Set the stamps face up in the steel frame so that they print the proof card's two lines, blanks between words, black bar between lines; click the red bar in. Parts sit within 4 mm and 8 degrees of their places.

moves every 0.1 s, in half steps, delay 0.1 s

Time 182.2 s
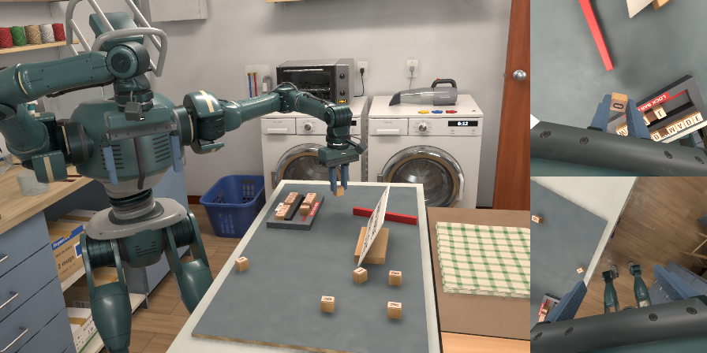C519 R434572473500600500410500457110e361530488 L538627581501600500406501465025e508570650

L387514444499584503500
L406516454499570503500
L430514467499554503500
L458510479499532503500
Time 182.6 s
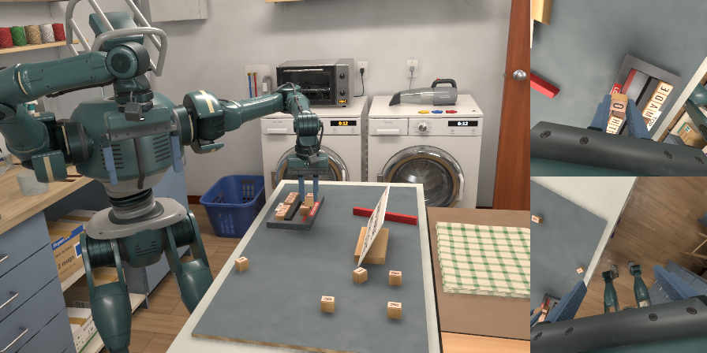C519 R434572473500600500410500457110e361530488 L517630571500600500402500519025e510570647

L479504489500516500500
hold
hold
hold
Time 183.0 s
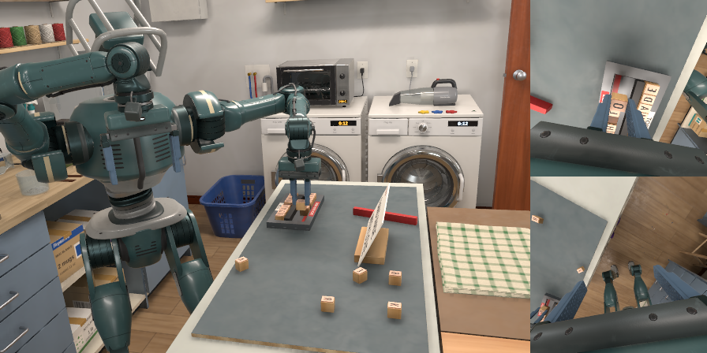C519 R434572473500600500410500457110e361530488 L513631569500600500405500530025e512571644

L504508509
L507514519
L505522519e487502518
L502528512
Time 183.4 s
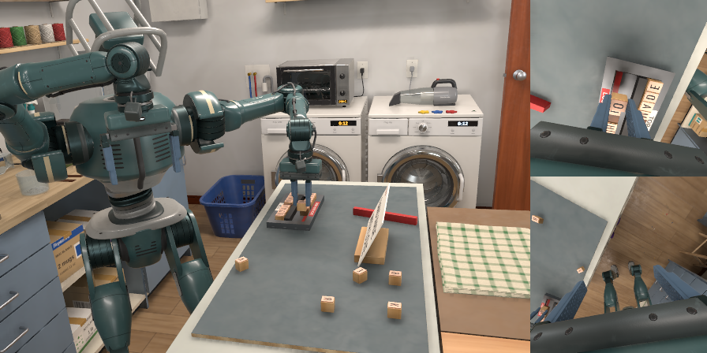C519 R434572473501600500410500457110e361530488 L513633571500600500404500530025e511570646

L502530506
L501526504
L501516504
L503508503
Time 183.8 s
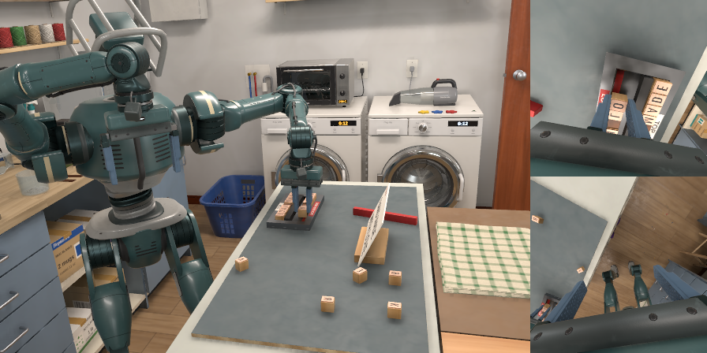C519 R434572473501600500410500457110e361530488 L514638572500600500404500530025e510570647

L503504503
L503502501500500500510
L500500500500500500506
hold
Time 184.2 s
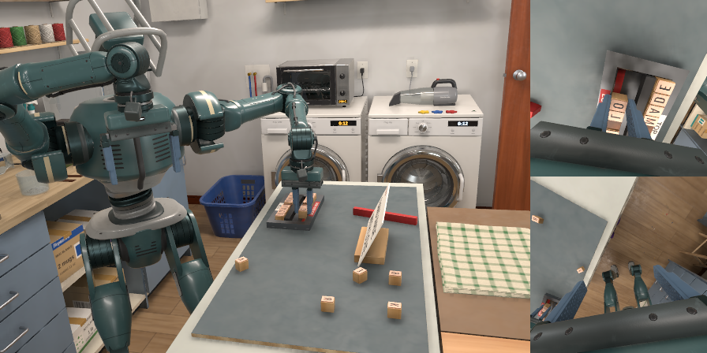C519 R434572473501600500410500457110e361530488 L514639573500600500404500530030e510570647

hold
L500496500
L500478500
L499462498
L495466491500498500500
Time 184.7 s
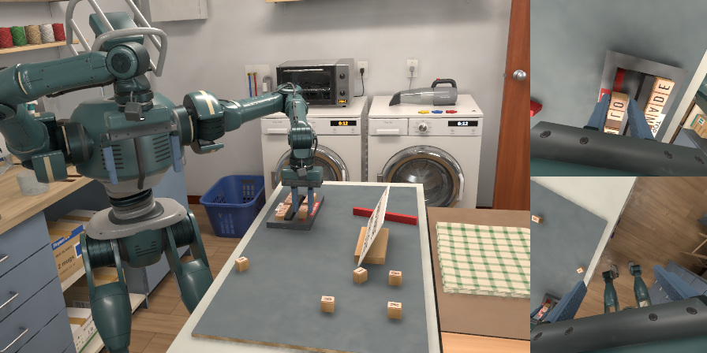C519 R434572473500600500410500457110e361530488 L514637573500600500404500530031e510570647

L488478479500492500505
L474484459501484502500
L462484439503476501500
L451484420502468499500
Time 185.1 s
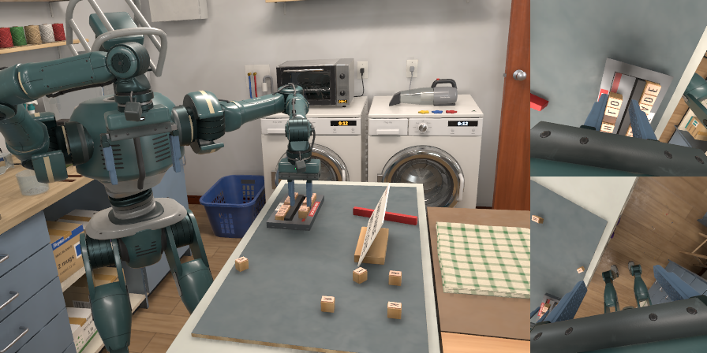C519 R434572473500600500410500457110e361530488 L511632569500600500403500524036e513571644

L442488409500464500500
L438490404500462500500
L437492402500460500500
L439496401500458500500e528512363
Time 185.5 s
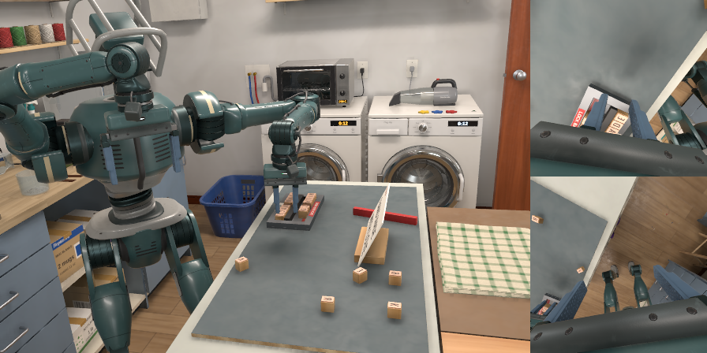C519 R434572473500600500410500457110e361530488 L500629551500600501400500500036e524575622

L438500399500458500500e515508364
L438504399499458498500e503510366
L437508402500460500500
L439512406500462500500
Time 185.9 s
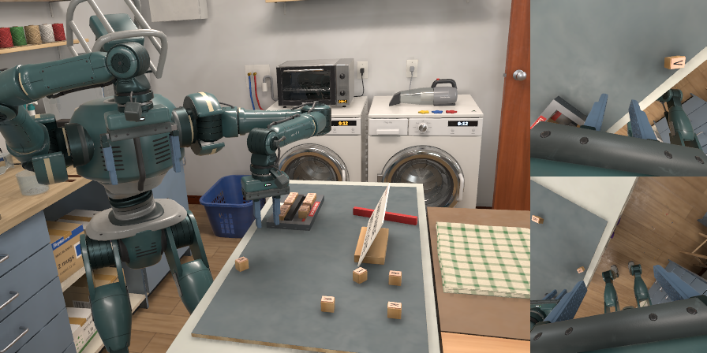C519 R434572473501600500410500457110e361531488 L487628530500600500405500470036e527578593

L443514412500464500500
L453512426499470498500
L466510444497476499500
L479506467498486501500
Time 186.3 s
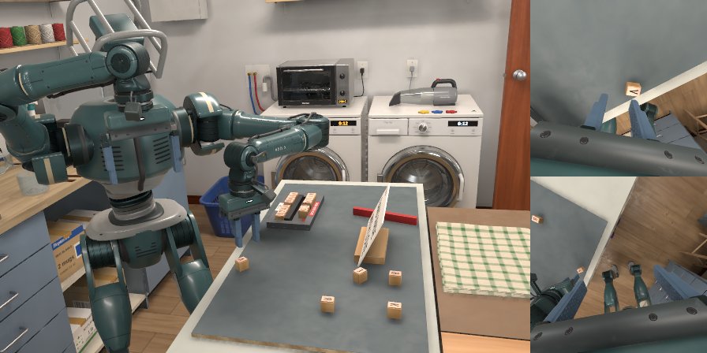C519 R434572473500600500410500457110e361531488 L475631512500600501415501447036e522580570

L492504484498494501500
L498500494
L499500498
L500500500500500500500
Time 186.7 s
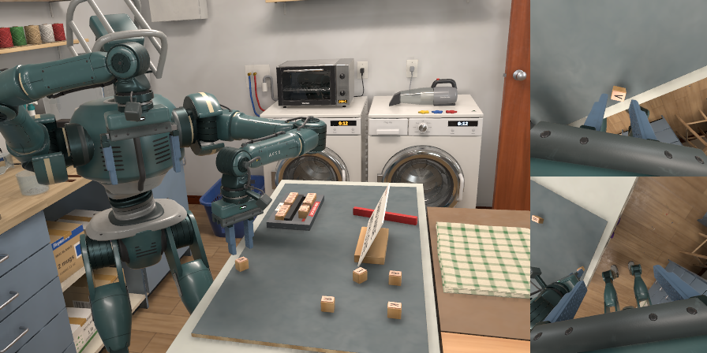C519 R434572473500600500410500457110e361531488 L472631507500600500419500442036e520581565

hold
L500504500
L501518502
L501534502
L501540502
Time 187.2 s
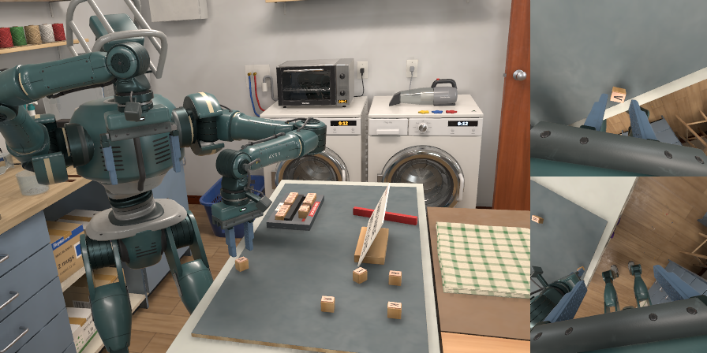C519 R434572473501600500410500457110e361531488 L472634507500600500419500442036e520582565

L500534500
L498520501
L500510500500500500483
L500504500
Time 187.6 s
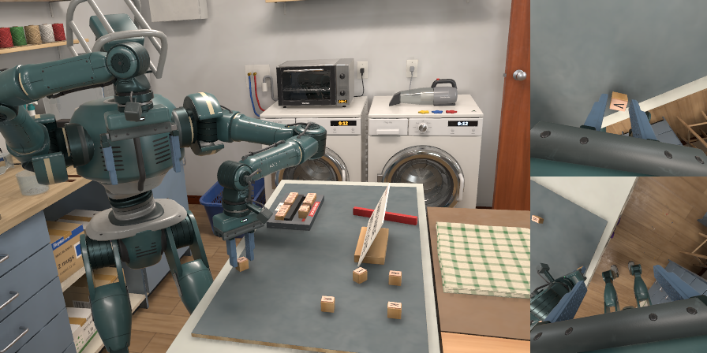C519 R434572473500600500410500457110e361531488 L472640507500600500419500442036e520585566

hold
hold
L500496500
L500474500500500500493
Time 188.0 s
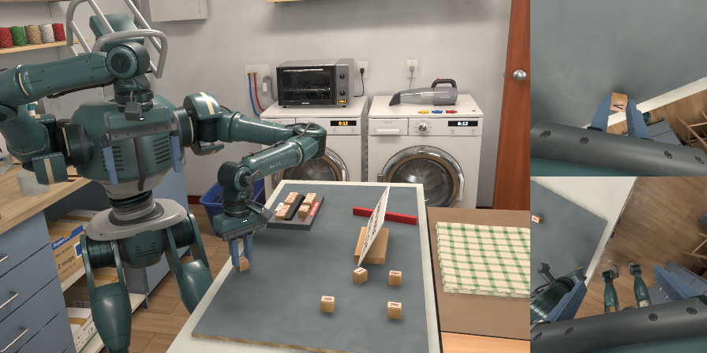C519 R434572473500600500410500457110e361531488 L472640507500600500419500442025e520585566

L501452502500500500504
L505448509500504500500
L514458520500510500500
L528470541500520500500
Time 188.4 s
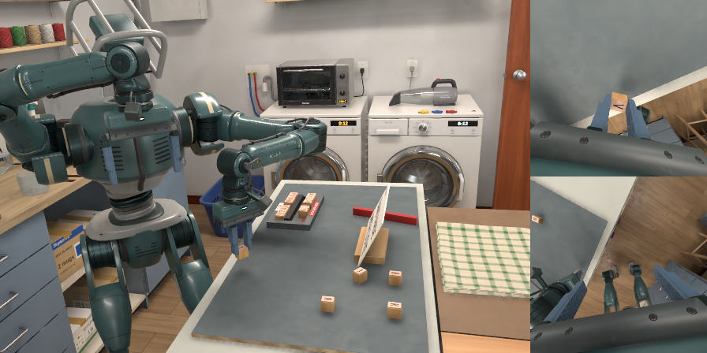C519 R434572473501600500410500457110e361531488 L473631509500600500418500443025e520582566

L542476561500528500500
L554482580501536502500
L563488594501542502500
L568494601500546500500
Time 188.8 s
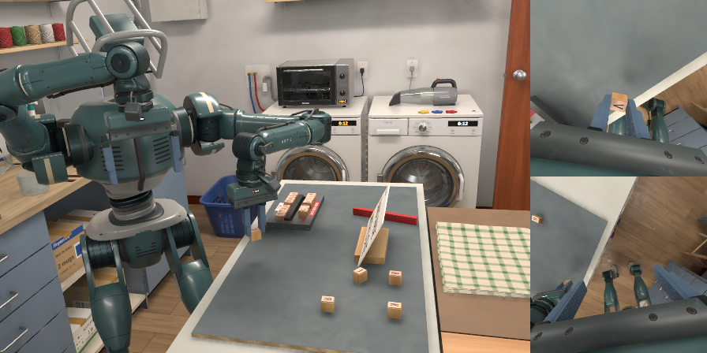C519 R434572473501600500410500457110e361531488 L481627520500600500409500459025e525580580

L569498602500548500500
L569504602500548500500
L568508601500548500500
L566512597500546500500
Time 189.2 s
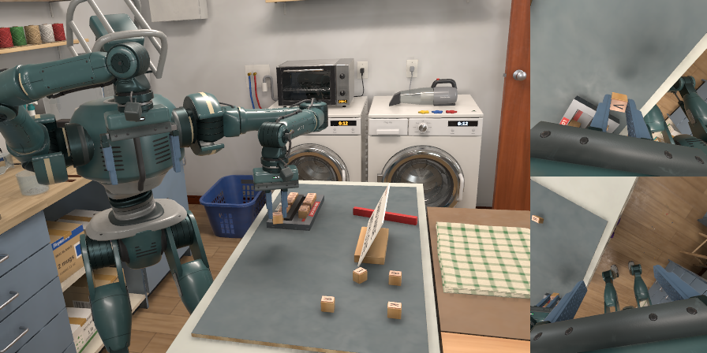C519 R434572473501600500410500457110e361531488 L497627543500600499400500496025e527578610

L562514592500542500500
L550514575500536500500
L538512556500528500500
L523508532502518499500e484500536
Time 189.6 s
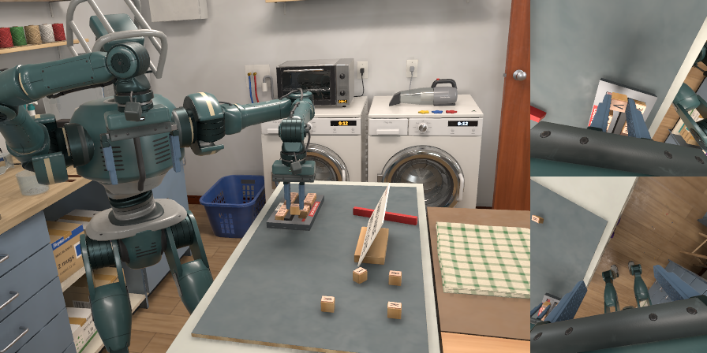C519 R434572473501600500410500457110e361531488 L509630561500600500403500524025e518574634

L513504517
L507500506500502500500
hold
hold
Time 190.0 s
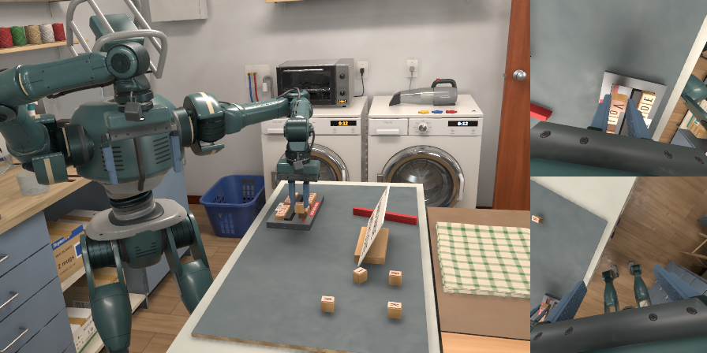C519 R434572473501600500410500457110e361531488 L511631564500600500404500529025e516574639

hold
L504506509502500499500
L505514519504502499500
L504524518
L502530510
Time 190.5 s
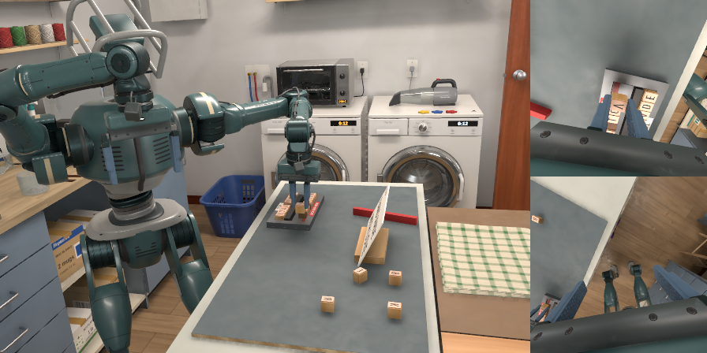C519 R434572473500600500410500457110e361531488 L512632566500600501405500530025e515573641

L502530506
L501526504
L503516503
L503508503
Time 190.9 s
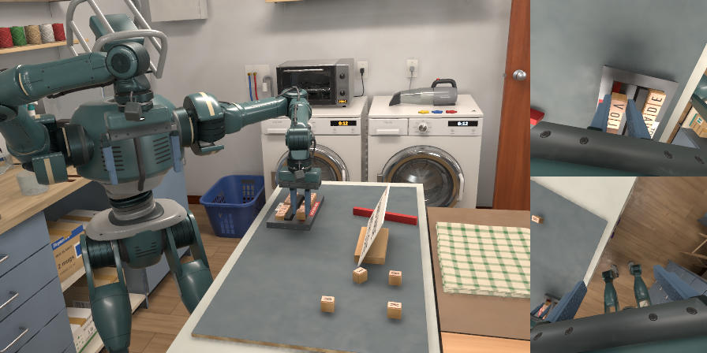C519 R434572473500600500410500457110e361531488 L512638568500600502405500530025e514573641

L501504504
L501502502500500500510
L501502502500500500506
hold
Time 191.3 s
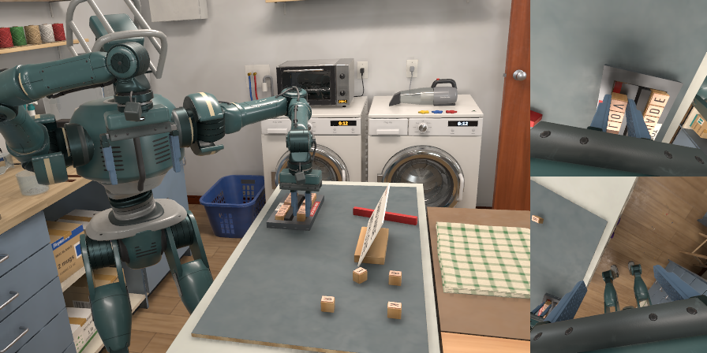C519 R434572473501600500410500457110e361531488 L513639568500600501405500530025e514573642

hold
hold
hold
hold
hold
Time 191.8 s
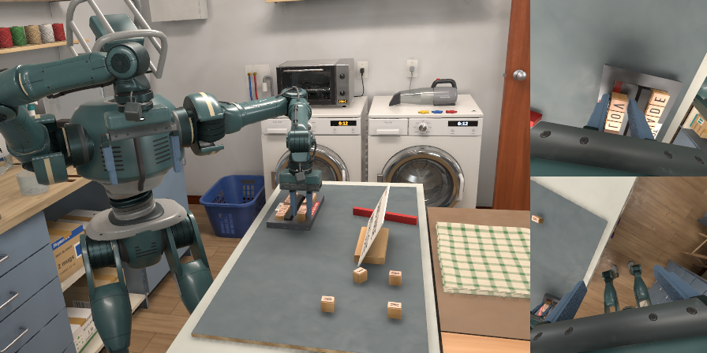C519 R434572473500600500410500457110e361531488 L513639568500600501405500530031e514573642

L500496500
L500478500
L501458497
L503458490500504500500
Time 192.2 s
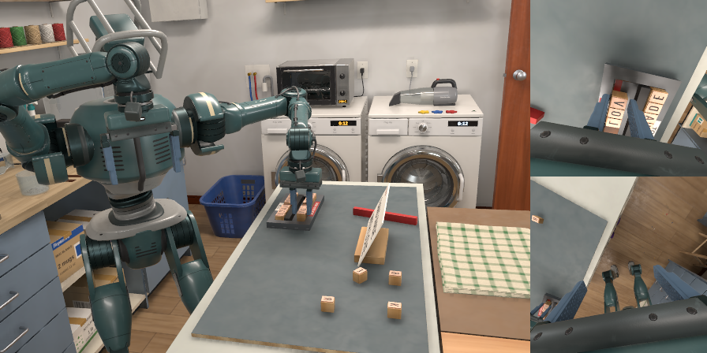C519 R434572473500600500410500457110e361531488 L513636568500600501405500530031e514572642

L509466479500508500500
L519460461500518500500
L529446446500528500500
L541432433502536499500
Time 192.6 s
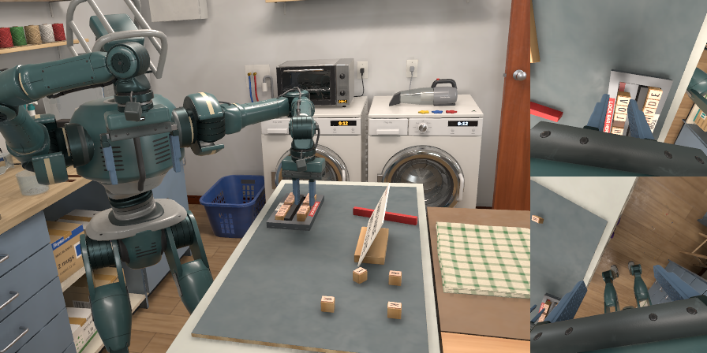C519 R434572473500600500410500457110e361531488 L515627563500600501408500539031e516573639

L555422430502540499500
L570418442500544500500
L585418459499544498500
L594424484499544498500
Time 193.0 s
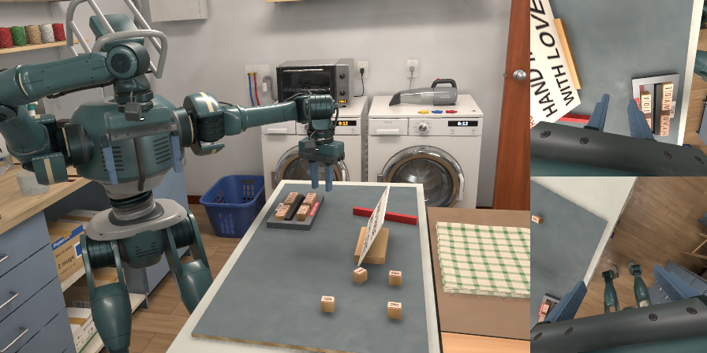C519 R434572473500600500410500457110e361531488 L528611550501600502423499564031e523575624

L593434503499540498500
L580448515499534498500
L563462515501526497500
L538480511501516497500
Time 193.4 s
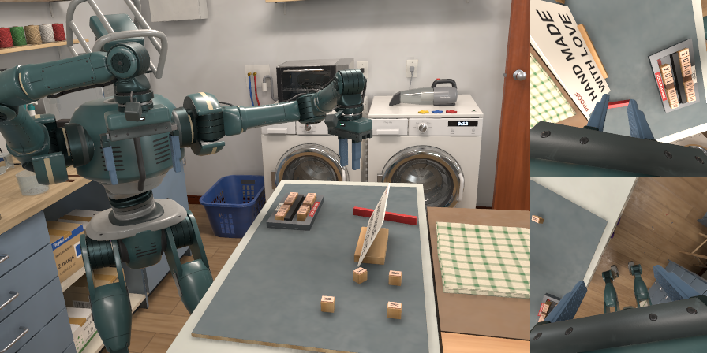C519 R434572473500600500410500457110e361531488 L545598550501600502443500582031e525574616

L519490506501508497500e496490501
L508498503e498492505
hold
hold
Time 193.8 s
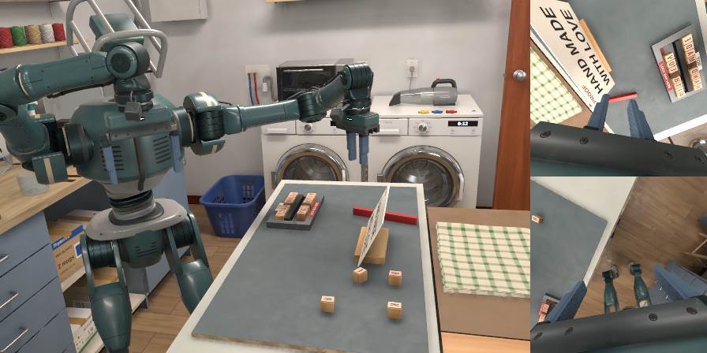C519 R434572473501600500410500457110e361531488 L549596552503600502447500585031e525572615

hold
B501499500
B504497501
B510492502
B518486503
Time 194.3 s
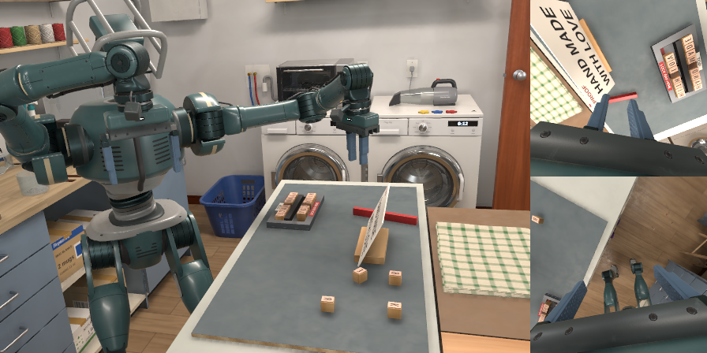C519 R434572473501600500410500457110e361531488 L549596551503600502447500585031e525572615

L499500498500500500500 B526480504
B533475506
B539471507
B543468508
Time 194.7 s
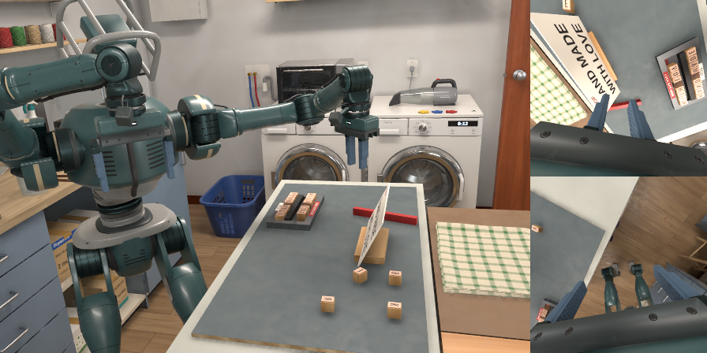C519 R433572461500600500410500456110e359531475 L547596541503600502446500584031e522572605

B547465509
B549464509
B550463509
B549463509
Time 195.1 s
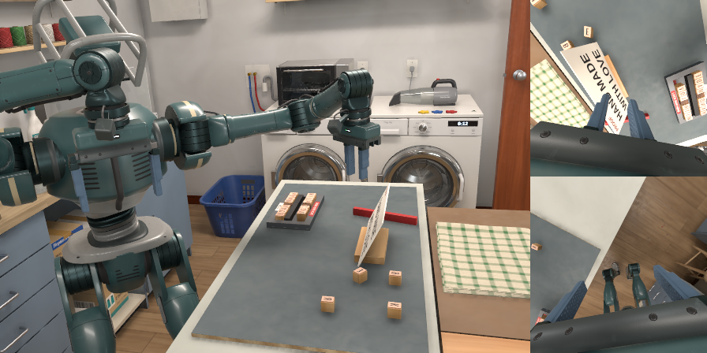C519 R431572439501600500411500454110e358531451 L543596522503600502444500583031e517572585

B547465508
L500498500 B544467508
B540470507
B535473507
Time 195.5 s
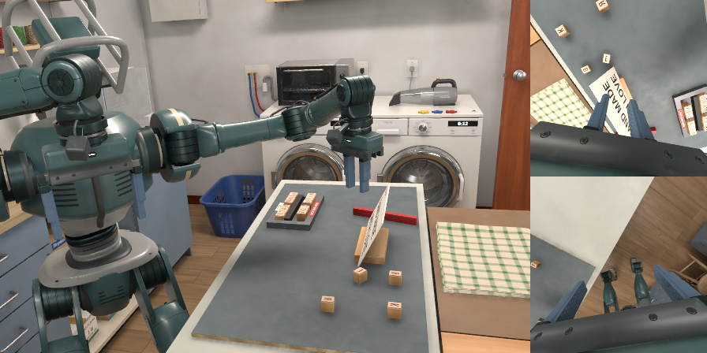C519 R430572415501600500413500452110e356531426 L540596501503600502442500582031e512572563

B529478505
B522484504
B515489503
hold
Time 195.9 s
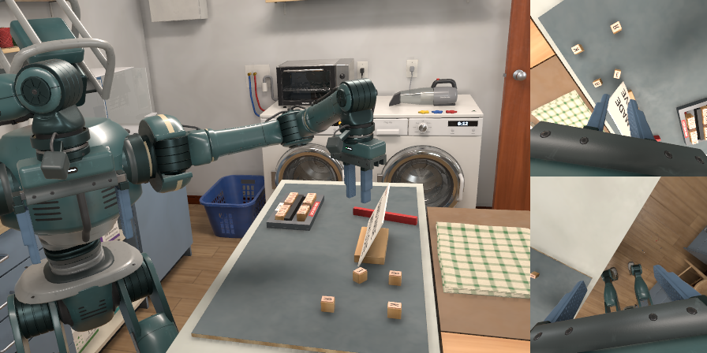C519 R429572400501600500413500450110e355531410 L538596487503600502441500581031e509572549

hold
hold
hold
hold
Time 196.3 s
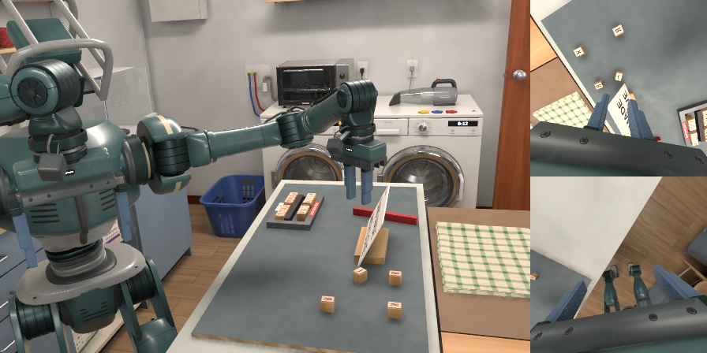C519 R429572399501600500413500450110e355531408 L537596486503600502441500580031e509572548

hold
hold
L500512500
L500528500
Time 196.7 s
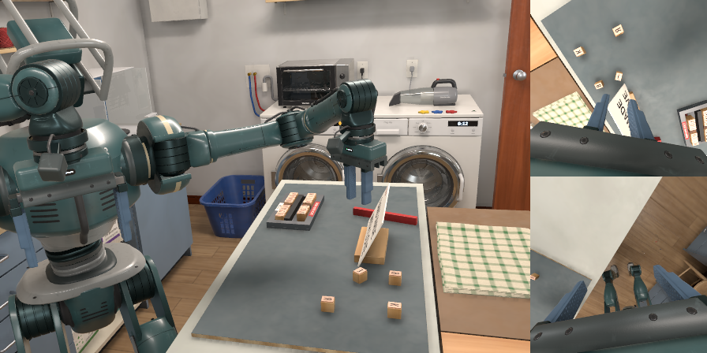C519 R429572399501600500413500450110e355531408 L538596486503600502441500580031e509572548

L499554503
L499578503
L499598503
L499606503
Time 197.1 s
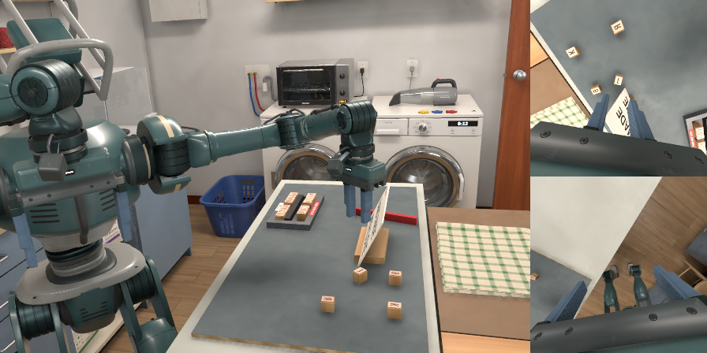C519 R429572398501600500413500450110e355531408 L537609486503600502441500580031e508574551

L499596503
L499574503
L500544500
L500522500
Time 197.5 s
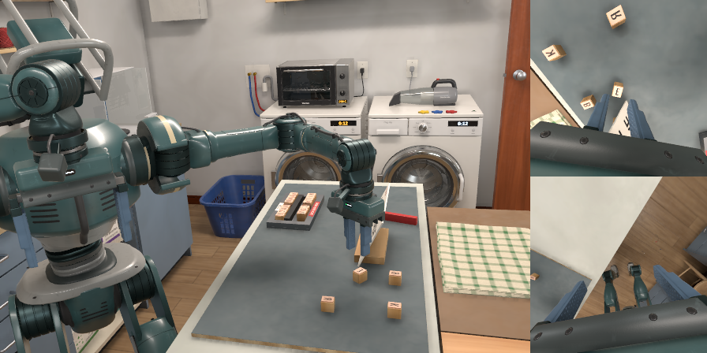C519 R430572398501600500413500450110e355531408 L537627486503600502441500580031e506576554

hold
hold
hold
hold
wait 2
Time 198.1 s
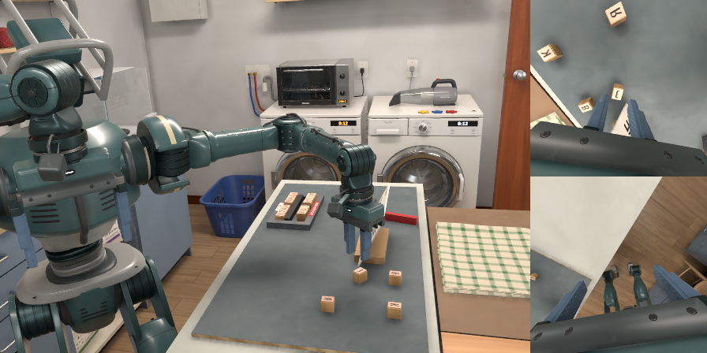C519 R429572398501600500413500450110e355531408 L537628486503600502441500580031e506576555

hold
L503516503
L506530504
L508540503
L505538502
L503536501
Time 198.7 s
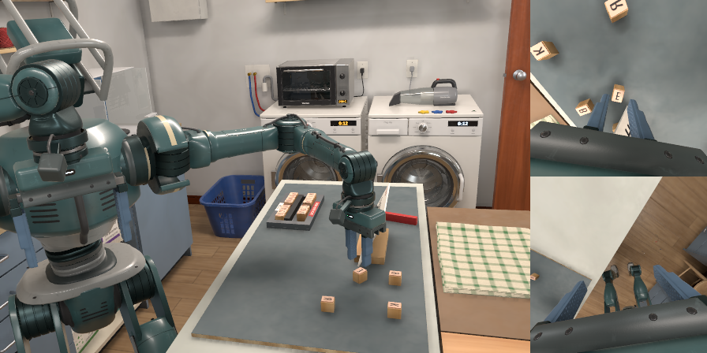C519 R430572398501600500413500450110e355531408 L538633487503600502441500580031e506577555

L501530502
L500520500
L500510500500498500482
L500504500
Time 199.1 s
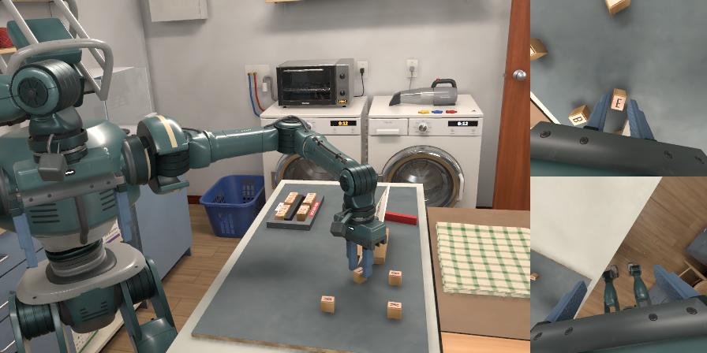C519 R430572398501600500413500450110e355531408 L539639487503600502441500581031e506577554

hold
hold
L500498500
L500476500500502500493
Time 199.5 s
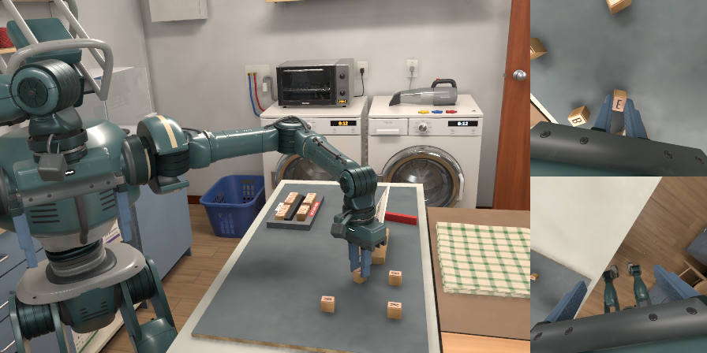C519 R429572398501600500413500450110e355531408 L539640487503600502440500580019e506577554

L498452501500502500504
L493448509500500500500
L485458523
L475470546
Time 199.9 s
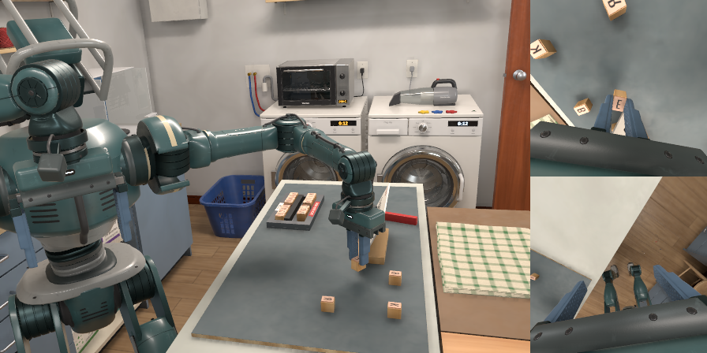C519 R429572398501600500413500450110e355531408 L538632488503600502440500580019e506576556

L464480569
L452490593e446486589
L444498607e429490600
L440506608498500501500
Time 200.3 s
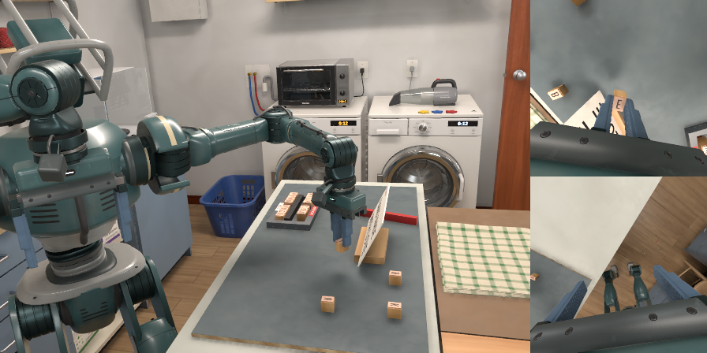C519 R430572398500600500413500450110e355531408 L530628504503600502440500580019e498573569

L444512602
L454516588
L466514564
L480508537501500502500
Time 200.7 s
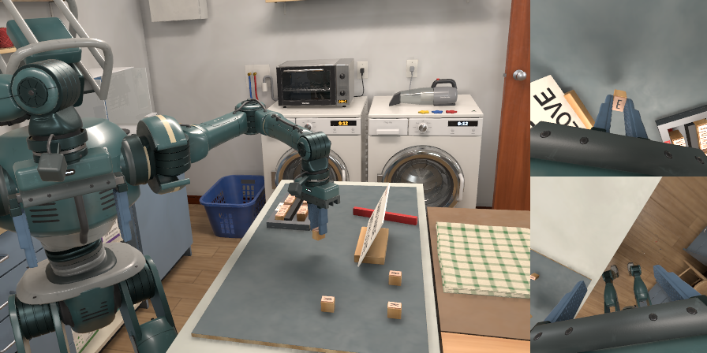C519 R429572399500600500413500450110e355531408 L519631524503600501440501580019e481571587

L490504519
L497502508
hold
hold
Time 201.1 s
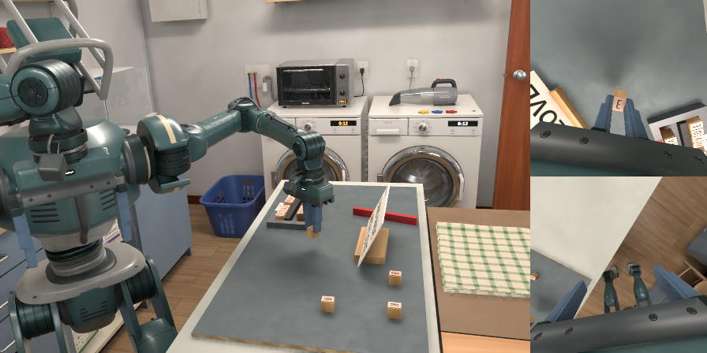C519 R429572398500600500413500450110e355531408 L517632528503600502440500580019e476570590

hold
L500516500
L500534500
L500538500e504506499
L500530500
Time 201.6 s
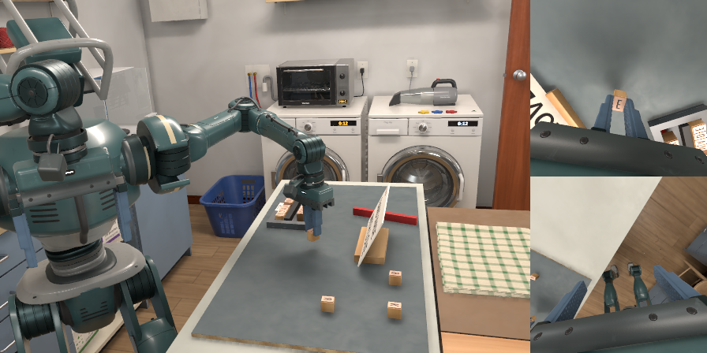C519 R429572398501600500413500450110e355531408 L517635528502600502441500580019e476569590

L500520500
L500512500
hold
L500502500500500500513
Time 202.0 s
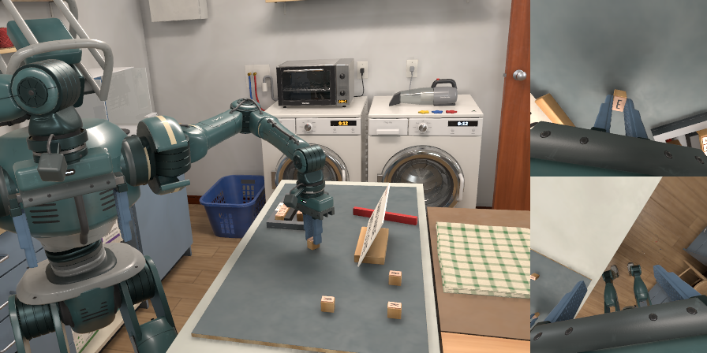C519 R429572398501600500413500450110e355531408 L517640528503600502441500580019e477570590

hold
hold
hold
L500496500
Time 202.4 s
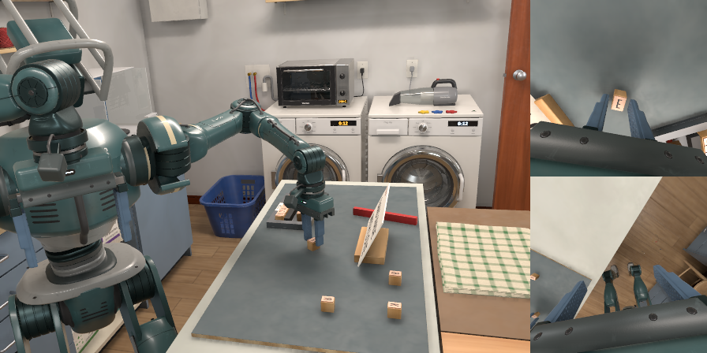C519 R429572398501600500413500450110e355531408 L517640528503600502441500580032e477570590

L500476500
L500458500500498500500
L500464500500490500500
L499482498500480500504
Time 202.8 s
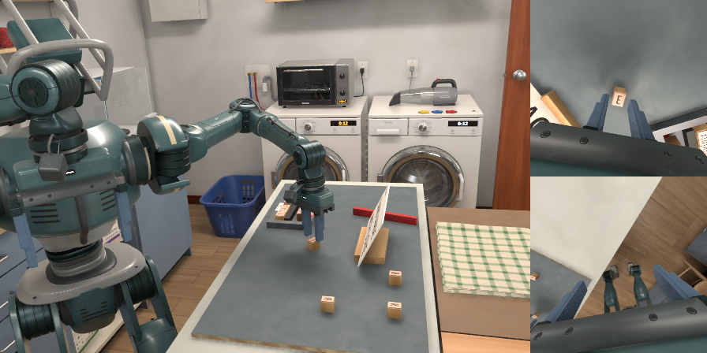C519 R430572398500600500413500450110e355531408 L517636528503600502440500580032e476570590

L500492500500460500500e503506497
L500492500500442500500e502508499
L500494500498422501500
L500498500498410501500
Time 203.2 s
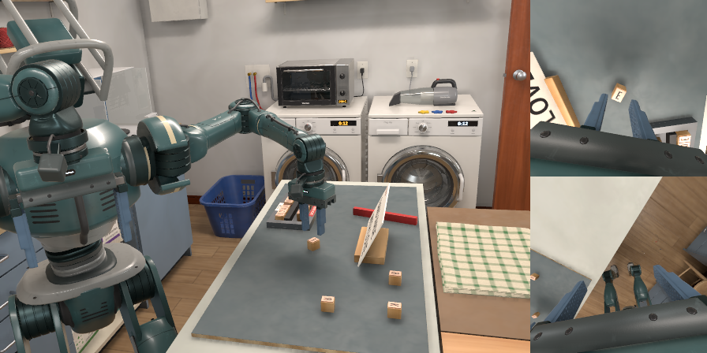C519 R430572398500600500413500450110e355531408 L517632528502600502421500561036e476571590

L498498501499402503500
L498498501498402501500e498504501
L500498500500404500500
L501498502500410500500
